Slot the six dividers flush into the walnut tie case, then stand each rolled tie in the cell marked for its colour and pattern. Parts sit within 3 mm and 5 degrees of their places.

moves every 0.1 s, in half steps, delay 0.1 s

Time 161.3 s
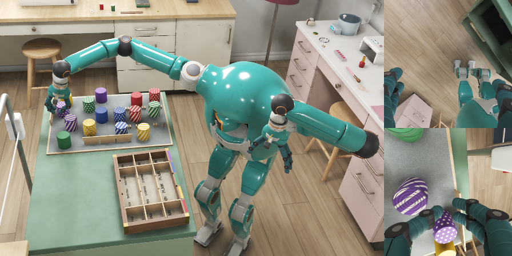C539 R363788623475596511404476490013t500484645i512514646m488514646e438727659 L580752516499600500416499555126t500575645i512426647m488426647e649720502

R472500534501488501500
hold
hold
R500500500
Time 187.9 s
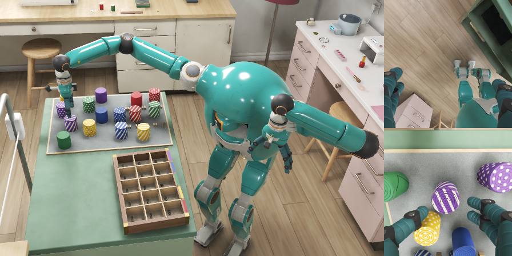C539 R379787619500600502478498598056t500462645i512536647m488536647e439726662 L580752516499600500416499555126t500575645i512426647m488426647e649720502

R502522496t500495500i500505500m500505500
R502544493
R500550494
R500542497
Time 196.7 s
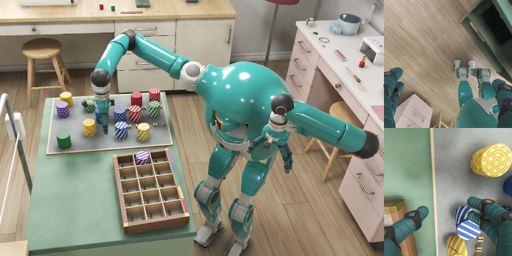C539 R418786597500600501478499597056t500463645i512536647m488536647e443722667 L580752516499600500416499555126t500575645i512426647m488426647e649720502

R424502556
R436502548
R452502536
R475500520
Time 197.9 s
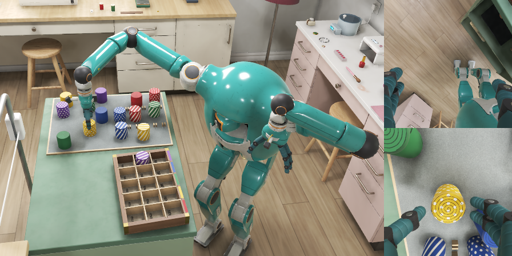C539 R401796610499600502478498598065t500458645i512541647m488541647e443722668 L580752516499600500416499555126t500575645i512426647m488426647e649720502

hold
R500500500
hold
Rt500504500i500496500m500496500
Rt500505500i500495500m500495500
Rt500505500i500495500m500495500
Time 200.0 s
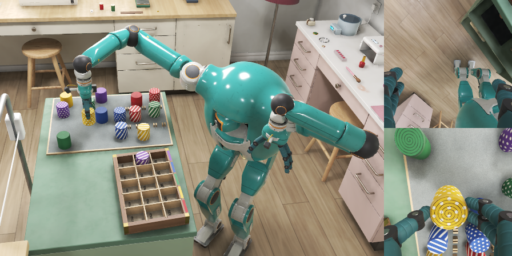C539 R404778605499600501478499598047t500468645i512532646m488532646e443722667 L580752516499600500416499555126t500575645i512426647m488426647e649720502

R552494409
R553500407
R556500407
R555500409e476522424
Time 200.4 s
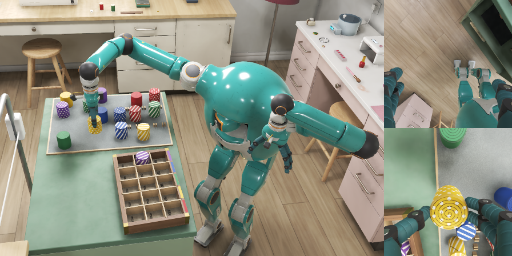C539 R415777586499600502478498598047t500468645i512532646m488532646e436728653 L580752516499600500416499555126t500575645i512426647m488426647e649720502

R553500407500498500500
R555500406
R553500407
R553500407
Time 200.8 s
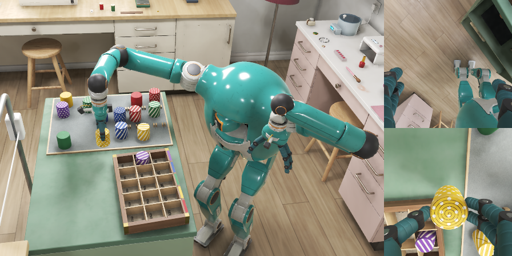C539 R427777565499600502477498597047t500468645i512532646m488532646e432733635 L580752516499600500416499555126t500575645i512426647m488426647e649720502

R553500407
R556500407499498499500
R556500407
R555500406
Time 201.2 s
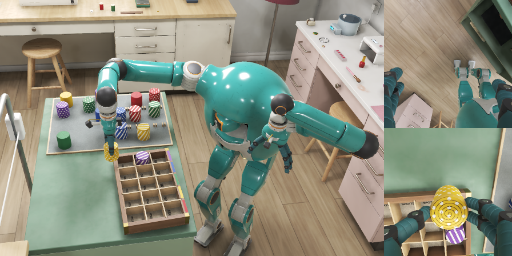C539 R438777545500600502477498597047t500468645i512532646m488532646e434736614 L580752516499600500416499555126t500575645i512426647m488426647e649720502

R553500407
R555500409
R555500409499498501500
R553500407
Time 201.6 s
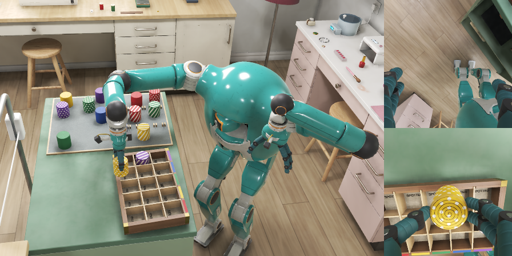C539 R450777525500600502476498597047t500468645i512532646m488532646e443737593 L580752516499600500416499555126t500575645i512426647m488426647e649720502

R550502413
R539514434
R527522456
R512516478
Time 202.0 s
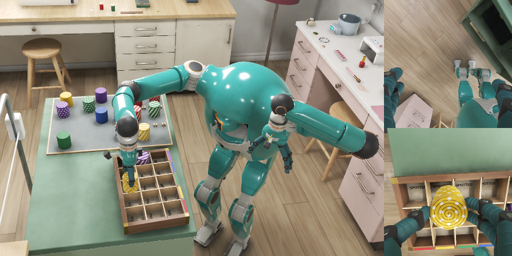C539 R459779509499600502476498597047t500468645i512532646m488532646e453737579 L580752516499600500416499555126t500575645i512426647m488426647e649720502

hold
hold
R500500500500500500500
hold
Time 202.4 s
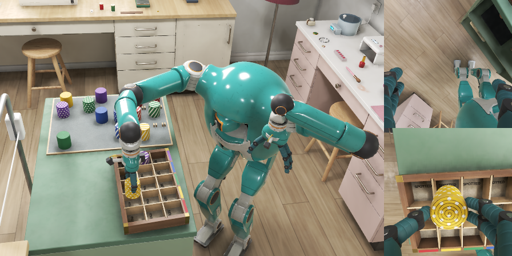C539 R460780507499600501476499597047t500468645i512532646m488532646e453737578 L580752516499600500416499555126t500575645i512426647m488426647e649720502

hold
R499522501
R497544500
R497554500
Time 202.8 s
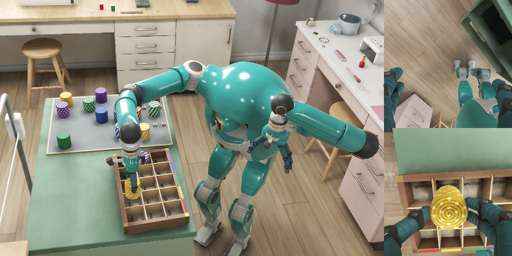C539 R460783507499600501476498597047t500468645i512532646m488532646e453740579 L580752516499600500416499555126t500575645i512426647m488426647e649720502

R500550500
R500544500
R500538500
R500532500
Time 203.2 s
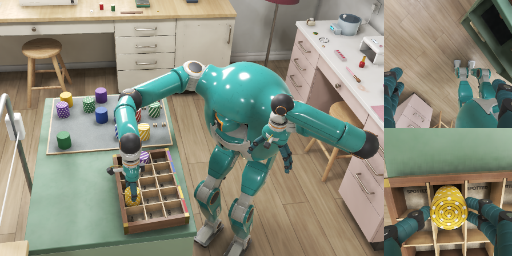C539 R460794507499600501476498597047t500468645i512532646m488532646e452745579 L580752516499600500416499555126t500575645i512426647m488426647e649720502

R500526500
R500512500
hold
hold
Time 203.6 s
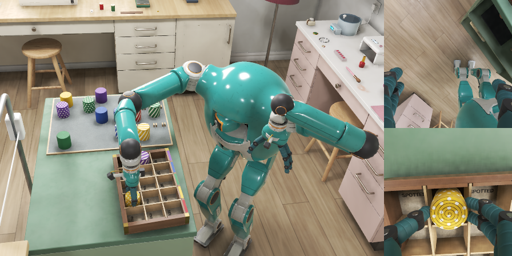C539 R460798507499600501476498597049t500466646i512533646m488533647e452746579 L580752516499600500416499555126t500575645i512426647m488426647e649720502

R500502500t500512497i500491498m500490498
Rt500504500i500497500m500497500
Rt500499500i500501500m500501500
Rt500498500i500502500m500502500
Rt500497500i500503500m500503500
Ri500503500m500503500
Rt500498500m500502500
hold
R500494500t500499500
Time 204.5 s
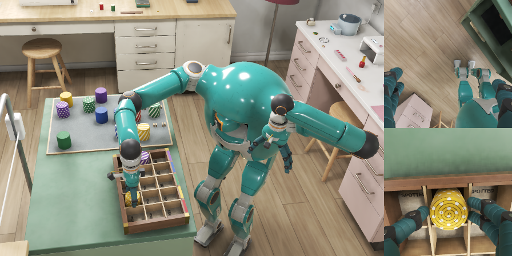C539 R460798507499600501476498597055t500463645i512536646m488536647e452747579 L580752516499600500416499555126t500575645i512426647m488426647e649720502

R500468500
R496442504
R476440525501500501500
R451456548500500503500
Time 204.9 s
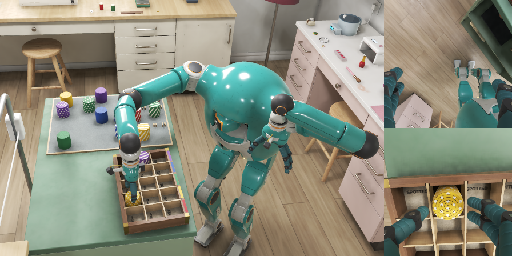C539 R458789509499600502476498597056t500463645i512536646m488536647e451742581 L580752516499600500416499555126t500575645i512426647m488426647e649720502

R435476562
R428494569500500503500
R428502572500500503500e456492576
R428500572500502503500
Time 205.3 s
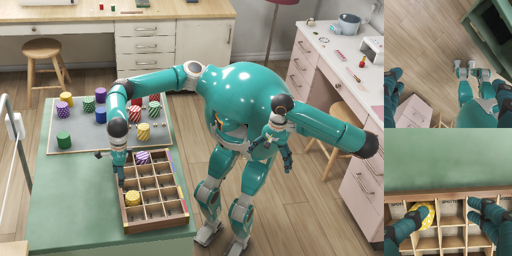C539 R443786523496600501476498597056t500463645i512536646m488536647e441740596 L580752516499600500416499555126t500575645i512426647m488426647e649720502

R425500572500502503500
R425502572500502503500
R426502571500500503500
R428502572498500504500
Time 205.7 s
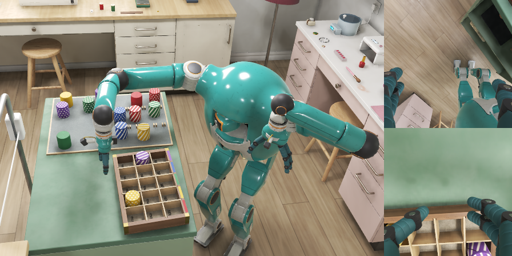C539 R427786539494600500477498597056t500463645i512536646m488536647e434739612 L580752516499600500416499555126t500575645i512426647m488426647e649720502

R428502572
R426500573500502503500
R425500572501502504500
R426502571500500506500
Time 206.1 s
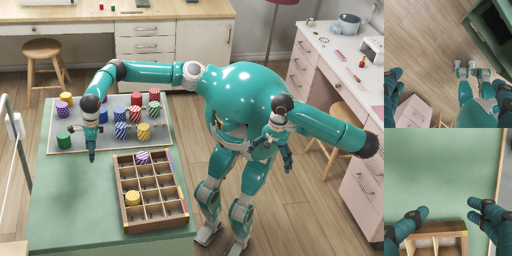C539 R411786555492600500478498597056t500463645i512536646m488536647e432737627 L580752516499600500416499555126t500575645i512426647m488426647e649720502

R426502571
R426502573500502503500
R428502572500502503500
R426502571498500504500
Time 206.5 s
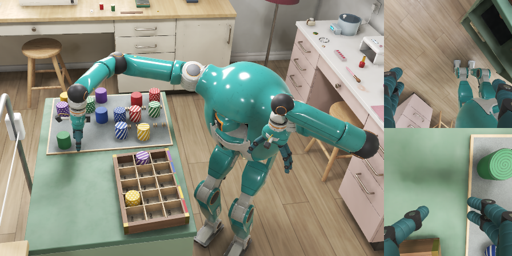C539 R396787571489599500478498598056t500463645i512536646m488536647e432736638 L580752516499600500416499555126t500575645i512426647m488426647e649720502

R428500569498500504500
R431500569
R440502558500502503500
R453502546
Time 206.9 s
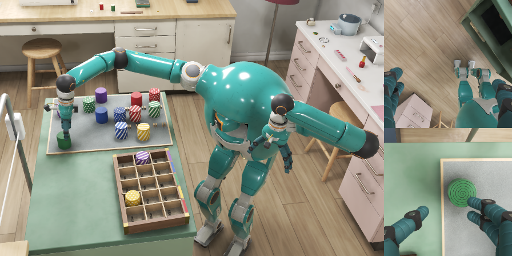C539 R381787585487599499479499598056t500463645i512536646m488536647e433735645 L580752516499600500416499555126t500575645i512426647m488426647e649720502

R475500526500500503500
R491500508
hold
hold
R503520497t500496500i500504500m500504500
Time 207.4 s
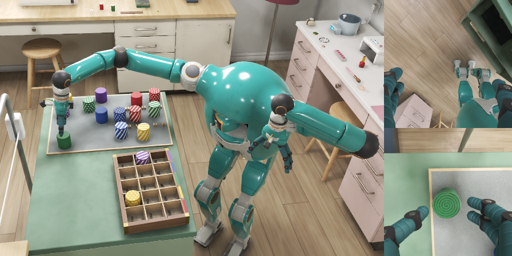C539 R378787588486599499479498598056t500463645i512536646m488536647e433734646 L580752516499600500416499555126t500575645i512426647m488426647e649720502

R506540495t500495500i500505500m500505500e500502500
R504550496
R501542499
R500526500
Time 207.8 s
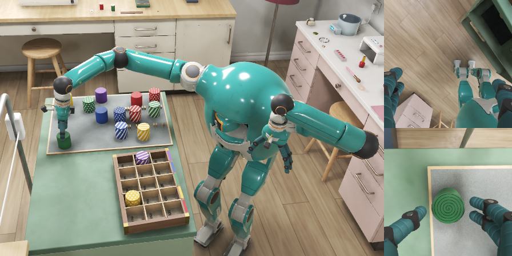C539 R378795588486599499479498598064t500459645i512540646m488540647e433736646 L580752516499600500416499555126t500575645i512426647m488426647e649720502

hold
hold
hold
Rt500505500i500495500m500495500
hold
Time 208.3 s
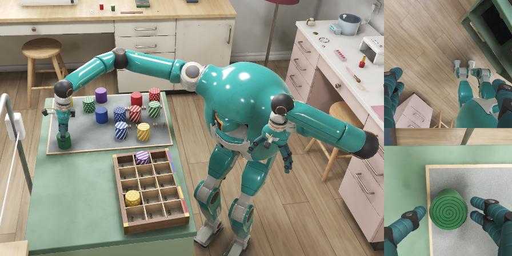C539 R378797588486599499479498598064t500459645i512540646m488540647e433736646 L580752516499600500416499555126t500575645i512426647m488426647e649720502

Rt500505500i500495500m500495500
Rt500505500i500495500m500495500
Rt500505500i500495500m500495500
Rt500505500i500495500m500495500
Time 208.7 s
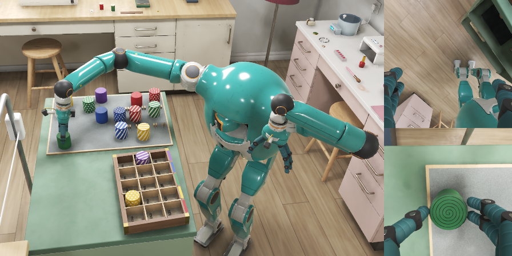C539 R378797588486599499479498598051t500465646i512534646m488534647e433736646 L580752516499600500416499555126t500575645i512426647m488426647e649720502

Rt500500499i500495500m500499500
Rt500503500i500498500m500498500
Rt500510498i500495499m500493499
Rt500516497i500491498m500489498
R500486500t500517496i500489498m500488498
R500458500i500488497m500486497
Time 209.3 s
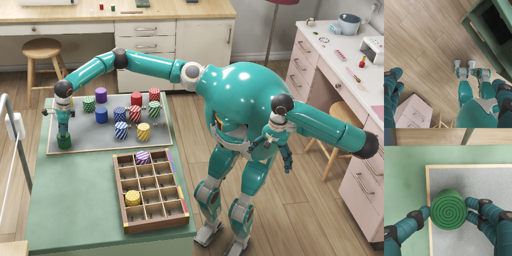C539 R378797588486599499479498598048t500467645i512532646m488533647e433736646 L580752516499600500416499555126t500575645i512426647m488426647e649720502

R501430499t500516496i500487497
R504414499
R523424490i500488498
R556450473
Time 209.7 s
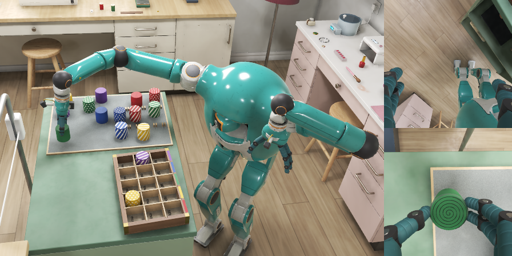C539 R379782587486599498479499598047t500468645i512532646m488533647e434732646 L580752516499600500416499555126t500575645i512426647m488426647e649720502

R584474458
R597490452
R600498452500498500500
R600500452
